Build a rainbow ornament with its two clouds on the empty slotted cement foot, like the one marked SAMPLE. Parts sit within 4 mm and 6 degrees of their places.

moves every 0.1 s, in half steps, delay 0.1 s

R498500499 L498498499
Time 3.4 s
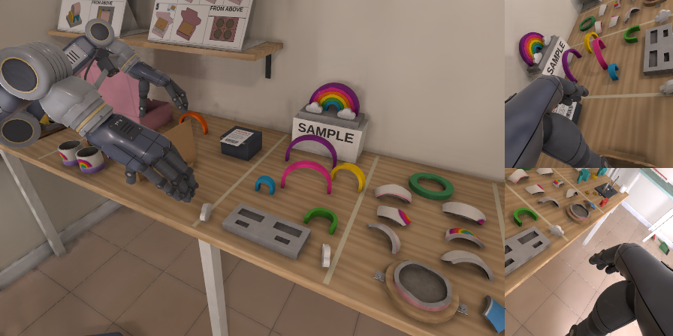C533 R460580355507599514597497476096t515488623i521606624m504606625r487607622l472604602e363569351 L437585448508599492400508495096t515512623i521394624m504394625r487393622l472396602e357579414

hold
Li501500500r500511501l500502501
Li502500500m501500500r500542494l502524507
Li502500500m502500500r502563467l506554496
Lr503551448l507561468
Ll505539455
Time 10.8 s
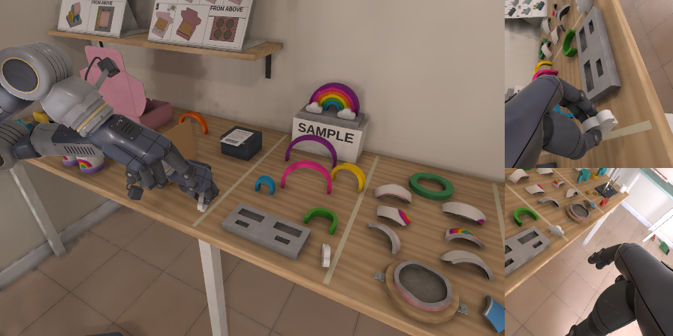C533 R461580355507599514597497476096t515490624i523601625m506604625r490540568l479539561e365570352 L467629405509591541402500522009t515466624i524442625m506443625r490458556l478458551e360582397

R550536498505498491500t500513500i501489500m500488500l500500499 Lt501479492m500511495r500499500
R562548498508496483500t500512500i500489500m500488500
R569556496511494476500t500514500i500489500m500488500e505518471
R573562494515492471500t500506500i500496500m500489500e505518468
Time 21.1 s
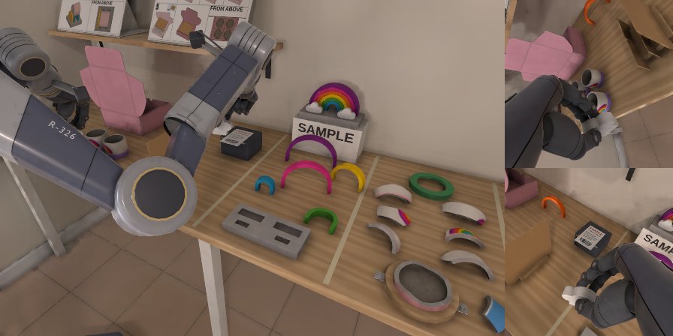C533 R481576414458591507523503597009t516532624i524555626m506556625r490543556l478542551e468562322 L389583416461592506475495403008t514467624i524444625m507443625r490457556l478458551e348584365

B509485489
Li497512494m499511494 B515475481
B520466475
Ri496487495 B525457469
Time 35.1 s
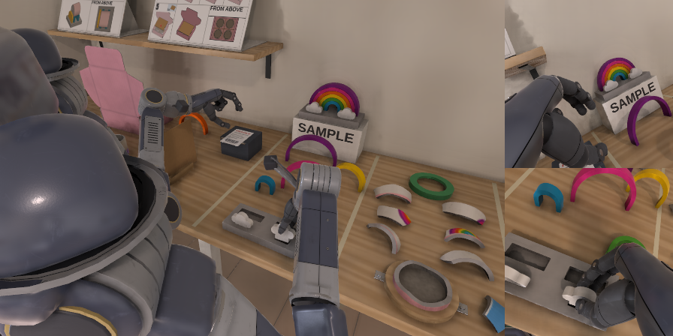C533 R519632381460592504551519584009t515532624i524555625m506556625r490543556l478542551e516608282 L485595461566573519446563444048t515485624i524422625m506421625r490460566l479461559e444618377

R495516485525500494500e445536457
R496518488523500495500
R498520493513500498500t503524491i497489495m500491496
R499520497503500499500
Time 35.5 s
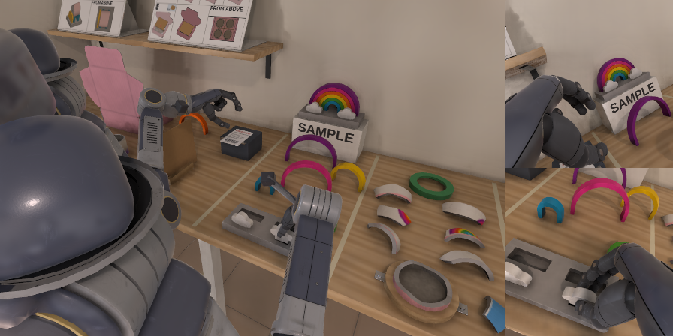C533 R519633379463591520551502586009t515531624i524554625m506555624r490543556l478542551e508614275 L485594461566572519446563444048t515485624i524422625m506421625r490460566l479461559e444618377

hold
R500518500
hold
hold
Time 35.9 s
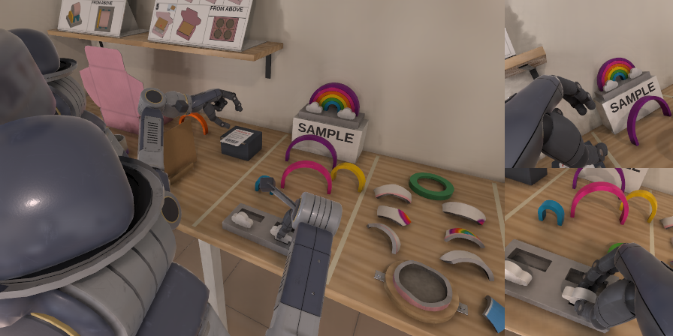C533 R519634379463590522551500586009t516530624i522553624m507554624r490543556l478542551e506615274 L485595461566573519446563444048t515485624i524422625m506421625r490460566l479461559e444618377

R500514500497500503500
R500512500494500504500
R502510501494500504500
R502508501494500504500
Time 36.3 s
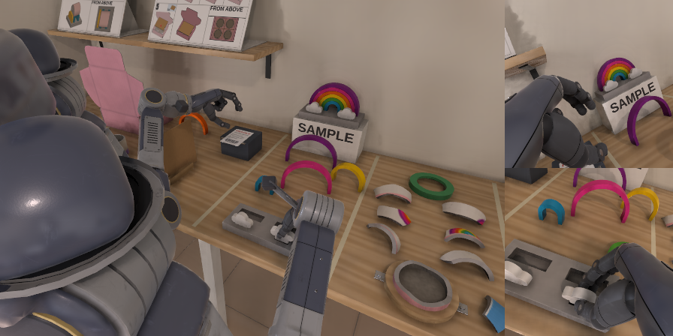C533 R519633379461590520550502586009t516530624i522553624m507554624r490543556l478542551e507614275 L485595461566573519446563444048t515485624i524422625m506421625r490460566l479461559e444618377

R500506500494500504500
R500504500494500504500t501524492i499490496m498491496
R502504501494500506500
R502502501494500506500
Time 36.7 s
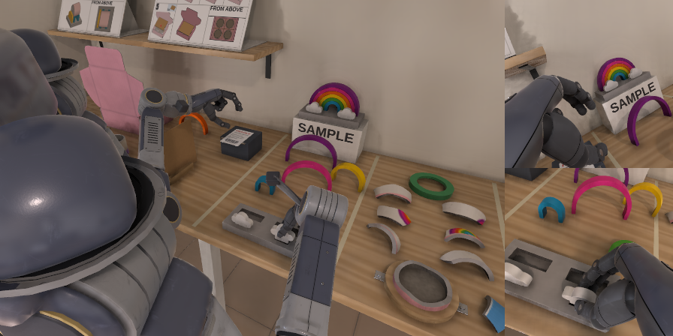C533 R519633380458589517550507586009t516531624i523554625m506555624r490543556l478542551e510613276 L485595461566573519446563444048t515485624i524422625m506421625r490460566l479461559e444618377

R500500500496500505500
R501498498496500505500
R503496499494500504500
R500496500495500507500
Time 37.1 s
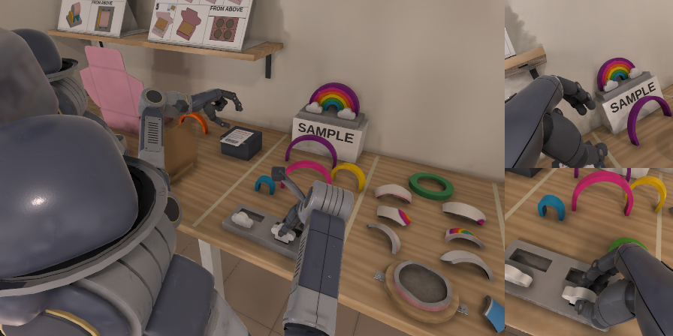C533 R520633380454588513549513586009t515531624i523554625m506555625r490543556l478542551e513611278 L485595461566573519446563444048t515485624i524422625m506421625r490460566l479461559e444618377

R499494502495500507500
R502494501496500505500
R500494500496500505500t502523492i497488496m500489495
R500494500496500505500
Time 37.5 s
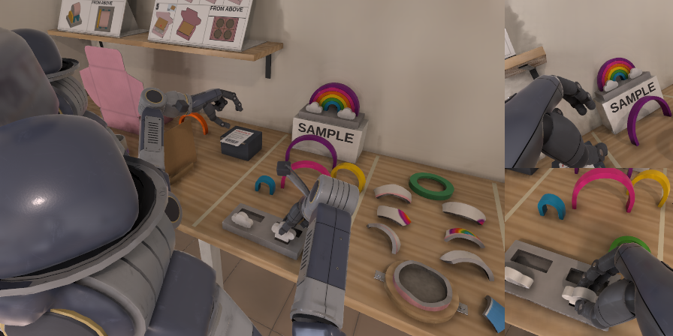C533 R520632380450586510549519585009t515531624i523554625m506555625r490543556l478542551e516609280 L485595461566573519446563444048t515485624i524422625m506421625r490460566l479461559e444618377

R500494500497500503500
R499496502497500503500
hold
hold
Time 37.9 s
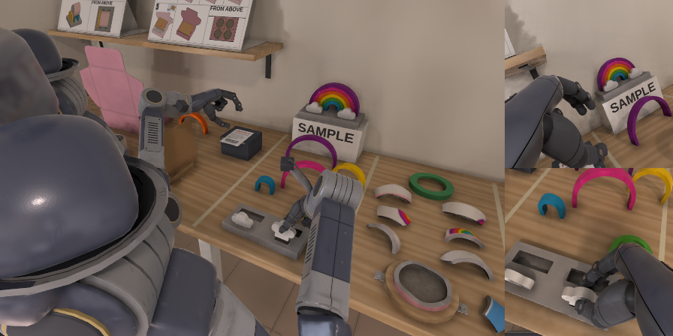C533 R520631380448585508548522585009t515531624i522554626m508555625r490543556l478542551e517608281 L485595461566573519446563444048t515485624i524422625m506421625r490460566l479461559e444618377

hold
R501504498499504504500
R501510498496508505500
R501510498
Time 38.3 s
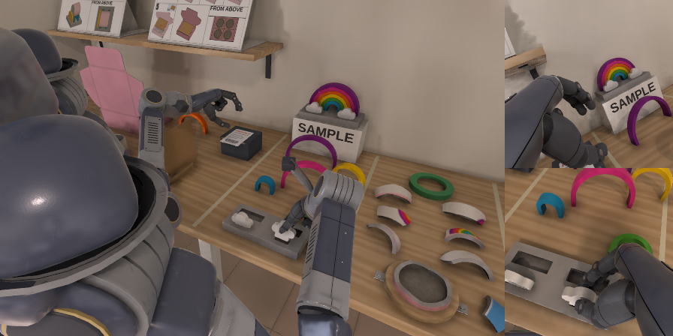C533 R520632380446584508550524583009t515531624i522554626m508555625r490543556l478542551e517608281 L485595461566573519446563444048t515485624i524422625m506421625r490460566l479461559e444618377

R501506498
R501502498
R501502498503500497500
R497504497510500489500
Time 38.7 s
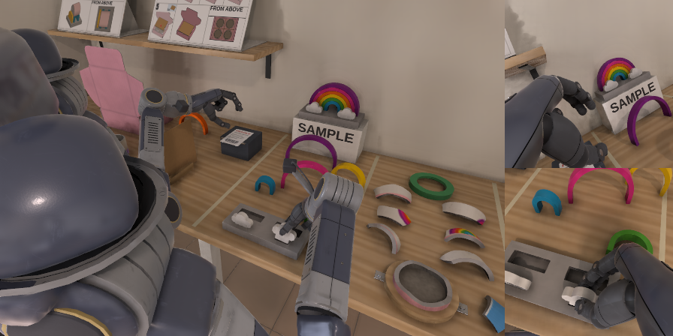C533 R521633380447584509551523583009t516531624i522554626m508555625r490543556l478542551e516609281 L485595461566573519446563444048t515485624i524422625m506421625r490460566l479461559e444618377

R492506493515502482500
R489508490516502478500t502523492i498487494m498490494
R488508491516500480500e456524474
R493506495509500488500
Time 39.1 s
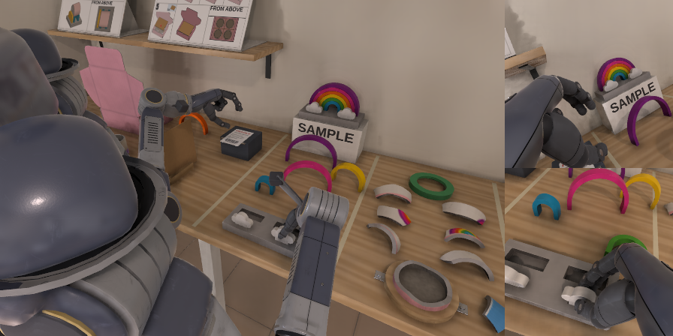C533 R519635379458589519553508584009t516531624i522554626m507555625r490543556l478542551e509614277 L485595461566573519446563444048t515485624i524422625m506421625r490460566l479461559e444618377

R498504499
R498502499
hold
hold
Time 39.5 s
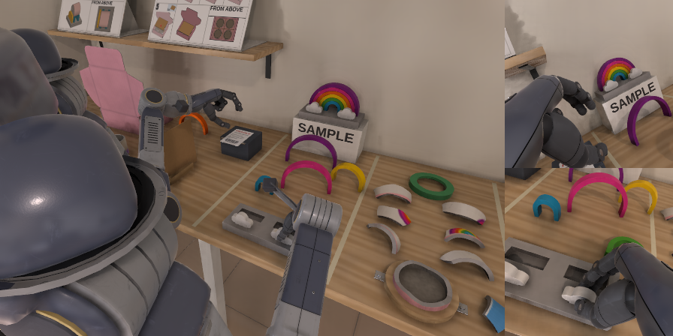C533 R519636379461590521554504584009t516531624i522554625m507555625r490543556l478542551e506615275 L485595461566573519446563444048t515485624i524422625m506421625r490460566l479461559e444618377

Rt502518495i499490496m499492496
Rt501506499i500497499m500497499
Rt500499500i500501500m500501500
Rt500498500i499502500m500502500
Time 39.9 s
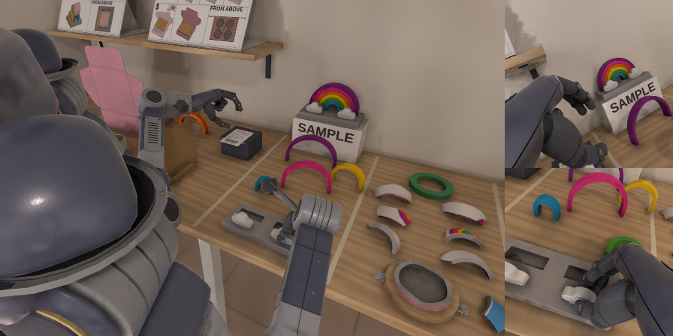C533 R519636379461590521554504584010t516530625i523554625m507555625r490543556l478542551e506615275 L485595461566573519446563444048t515485624i524422625m506421625r490460566l479461559e444618377

Rt500497500i500503500m500503500
Rt500497500i500504500m500504500
Rt499490499i500515500m500514500r500498503l500499501
Rt499484499i500518500m500521500r500499503l501498506
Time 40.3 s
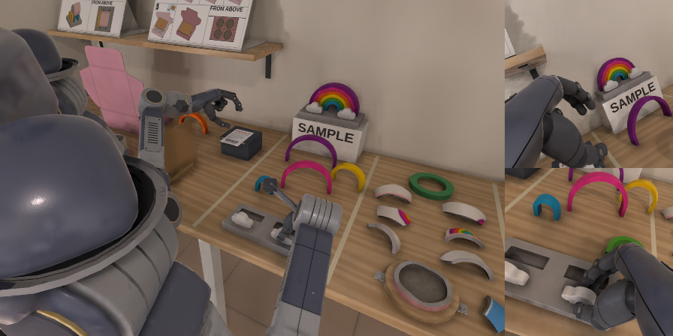C533 R519636379461590521554504584022t516525625i522561626m507562625r490543557l478541552e506615275 L485595461566573519446563444048t515485624i524422625m506421625r490460566l479461559e444618377

Rt499484500i501521500m500522501r500498507
Rt500491500i501514500m500514500r500500504l500499503
Ri501508500r500500504l500500502
Rr500500502l500500502
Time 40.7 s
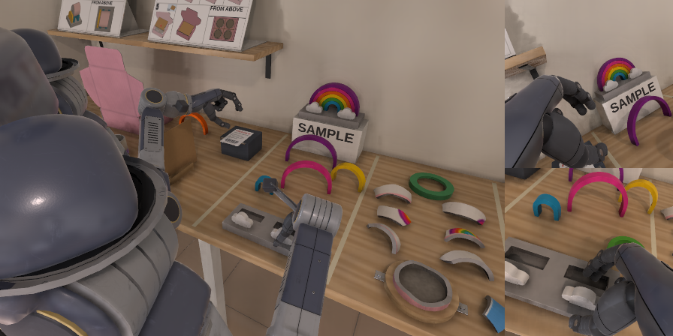C533 R519636379461590521554504584057t515510624i523581626m507582625r490541562l479539557e506615275 L485595461566573519446563444048t515485624i524422625m506421625r490460566l479461559e444618377

hold
Rr500500502l500500502
Rr500500502
Rr500499501
Rr500499501
hold
R501496498
R504486495
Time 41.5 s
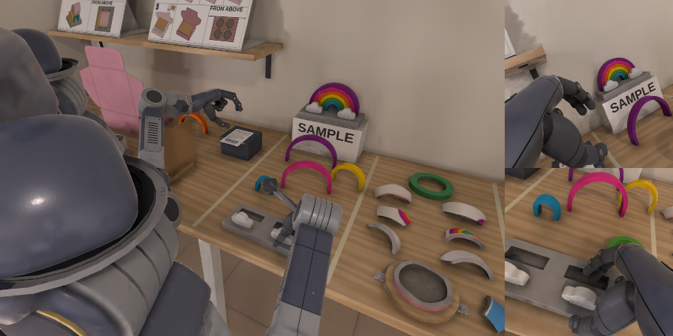C533 R519636379461590521554504584058t515510624i523583626m507583625r490540566l478539560e506615275 L485595461566573519446563444048t515485624i524422625m506421625r490460566l479461559e444618377

R508474495
R513460498
R512450507
R501452539499500497500
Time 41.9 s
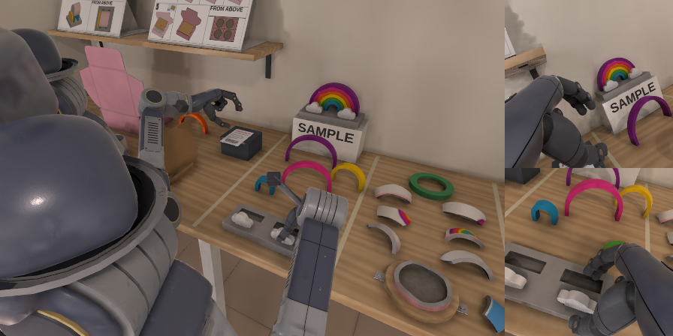C533 R522629379461590521554504584058t515510624i523583626m507583625r490540566l478539560e511612276 L485595461566573519446563444048t515485624i524422625m506421625r490460566l479461559e444618377

R487464572498498495500
R480480591498498493500e551460578
R479490599500498489500e539460582
R481496600500494487500e525462585
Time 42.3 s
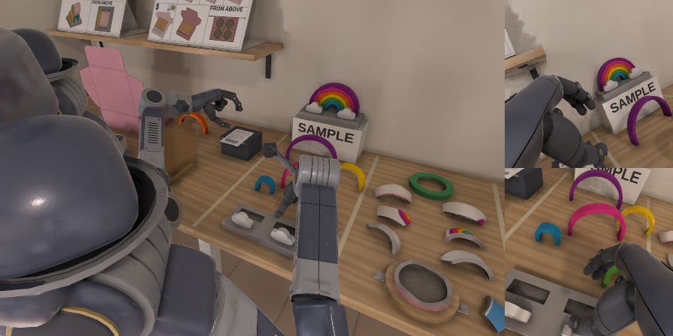C533 R519623395465592518553503585058t515510624i523583626m507583625r490540566l478539560e522603293 L485595461566573519446563444048t515485624i524422625m506421625r490460566l479461559e444618377

R482500598500492487500e516462586
R484502598500490487500e510458591
R486500597498490487500
R487500589498490489500
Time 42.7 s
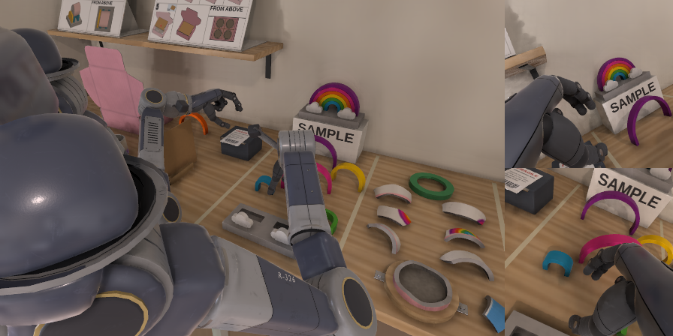C533 R516623418472595515546500589058t515510624i523583626m507583625r490540566l478539560e524593313 L485595461566573519446563444048t515485624i524422625m506421625r490460566l479461559e444618377

R489502577497490490500
R492506557496492492500
R493508536498494495500
R499506515
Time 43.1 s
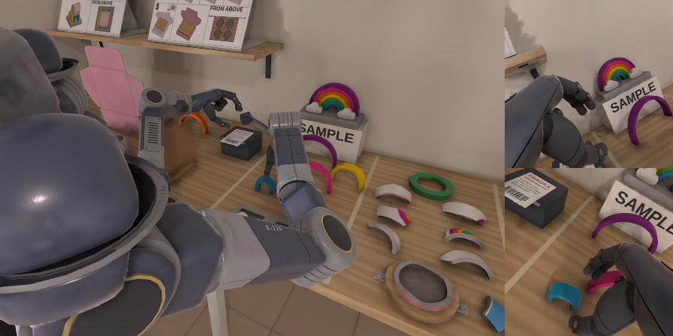C533 R514624433477597510540501592058t515510624i523583626m507583625r490540566l478539560e521586327 L485595462566573519446563444048t515485624i524422625m506421625r490460566l479461559e444618377

hold
R501500496
hold
hold
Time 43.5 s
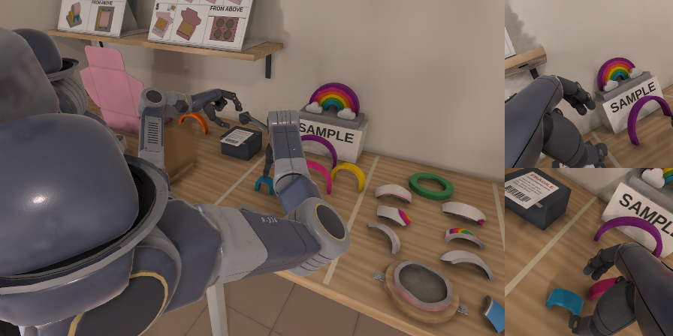C533 R514624435477597509539500592058t515510624i523583626m507583625r490540566l478539560e520586328 L485595461566573519446563444048t515485624i524422625m506421625r490460566l479461559e444618377

hold
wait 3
R496512499t500509500i500492500m499492500
R492526499t500512500i500489500m499488500
R489536500t500512500i500488500m500488500
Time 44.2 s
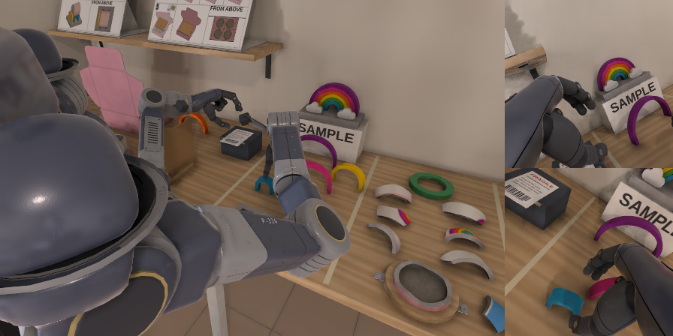C533 R513627435477597509539500592050t515514624i523579626m506579625r490540566l478539560e519588327 L485595461566573519446563444048t515485624i524422625m506421625r490460566l479461559e444618377

R491536501501500498500t500510500i500487500m500488500
R493530502t500510500i500487500m500488500e495504502
R494520500t500510500i500493500m500490500
R496508499t500506500i500495499m500495500
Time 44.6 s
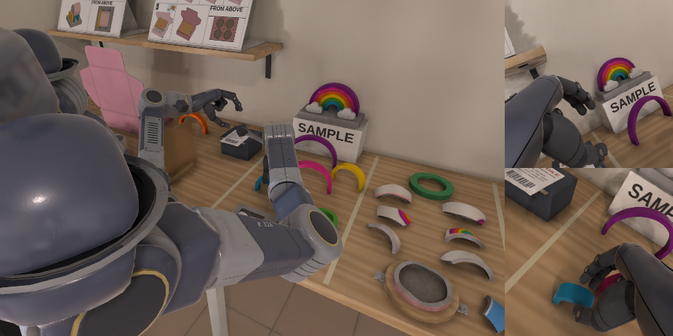C533 R512634435478597509539500592024t515526625i523565626m506565625r490540566l478539560e518589328 L485595461566573519446563444048t515485624i524422625m506421625r490460566l479461559e444618377

Rt500505498i500495498m500498499
Rt501517494i499490496m500493496r500500497l501500498
R499502497t503528489i498485495m499488494
Rt503531488i497484495m499487494r500500497l501500497
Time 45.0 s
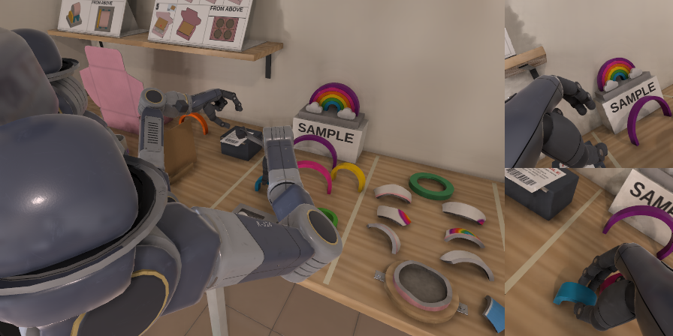C533 R511635436478597510539500592019t515528624i524562625m507562625r490540565l479539559e518589328 L485595461566573519446563444048t515485624i524422625m506421625r490460566l479461559e444618377

Rm499487494r500500497l501500497
Ri497483494r500500497
Rt504530488r500500497l500500498
Rr500500497l500500498
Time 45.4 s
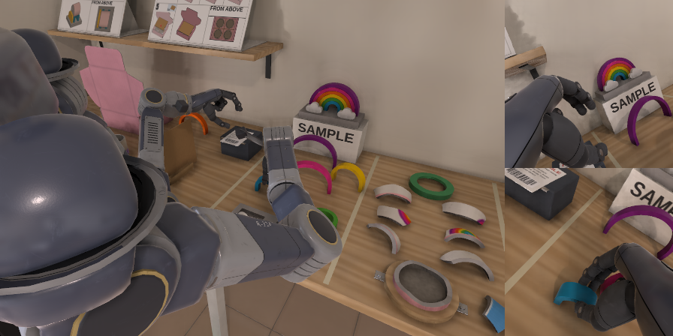C533 R511634436478597510539500592018t515529624i524561626m506562625r491540561l479539555e518589328 L485595461566573519446563444048t515485624i524422625m506421625r490460566l479461559e444618377

hold
R499492497t504529489i497484494r500501497l500501498
R499482497
R501470498
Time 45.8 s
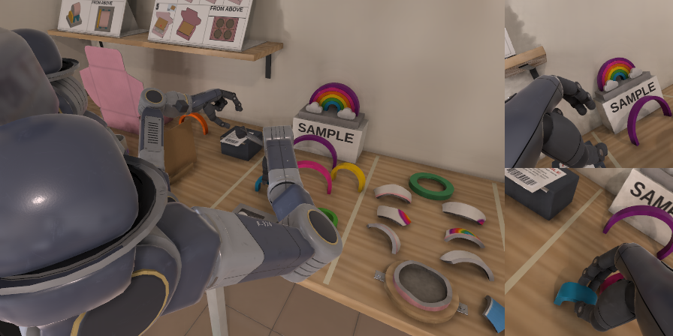C533 R511633436478597509539500592018t515529624i524561626m506562625r491541558l479540553e518589328 L485595462566573519446563444048t515485624i524422625m506421625r490460566l479461559e444618377

R499464497t503528490m499488495r499501499l500501498
R499466497
R499472497
R499482497t504527490i498485494r500502499
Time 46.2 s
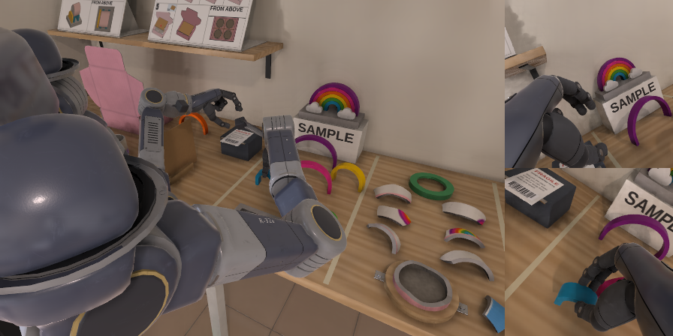C533 R511627436478597510539500592018t515529624i524561626m506562625r490541557l478541551e519587328 L485595461566573519446563444048t515485624i524422625m506421625r490460566l479461559e444618377

Rl500501500
hold
hold
R500492483497502501500
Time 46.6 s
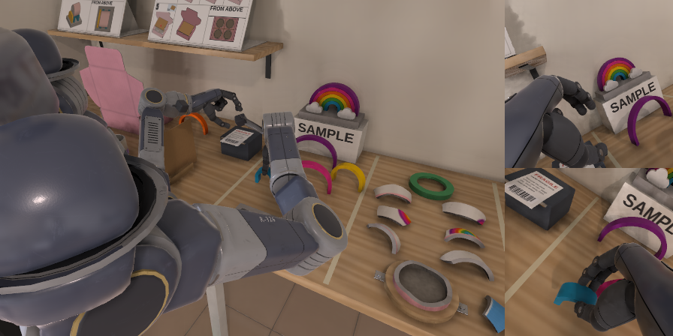C533 R511626436478597510539500592018t515528624i524561625m506562625r490543556l478542551e520587328 L485595461566573519446563444048t515485624i524422625m506421625r490460566l479461559e444618377

R498486463496506505500
R499486444494510506500
R499488432491510507500e519512458
R501490420489508507500e522512451
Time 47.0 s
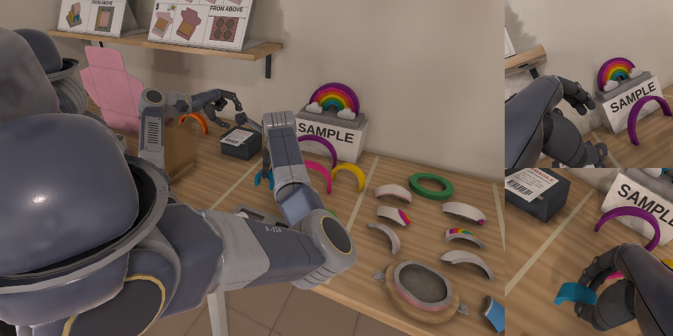C533 R511623425474596507545506589018t515528624i524561625m506562625r490543556l478542551e523589321 L485595461566573519446563444048t515485624i524422625m506421625r490460566l479461559e444618377

R503496410485508507500e519514447
R505498408485506505500e515516446
R505496410490506505500e512518443
R503498420492506504500
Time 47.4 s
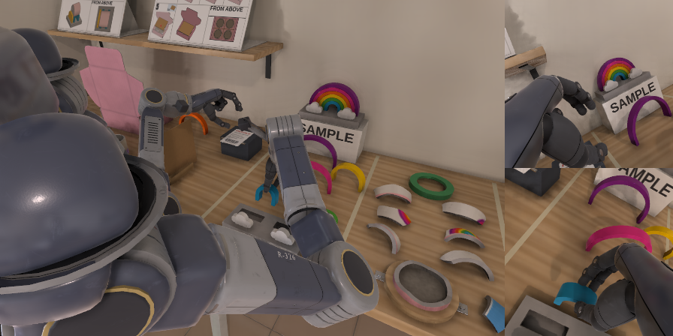C533 R512622405471596500550515585018t515528624i524561625m506562625r490543556l478542551e527593308 L485595461566573519446563444048t515485624i524422625m506421625r490460566l479461559e444618377

R502502435495504502500
R502512460497502503500
R500520481
R498514493
